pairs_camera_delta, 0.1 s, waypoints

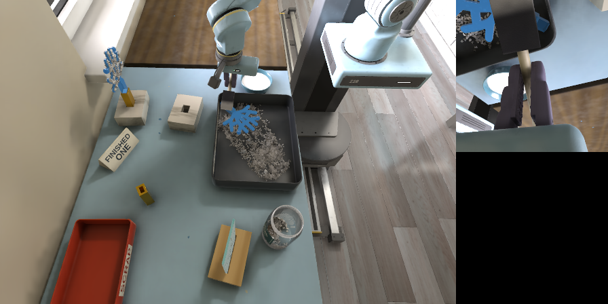R 3 -203 721, 0 48 88, -98 -16 9, 9. Base. Camera 614, 1 -51 -86

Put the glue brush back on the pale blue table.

position x=-4 y=-7 z=+0 rotation rx=-1.8 ry=-3.7 rz=-5.9 grip=-9
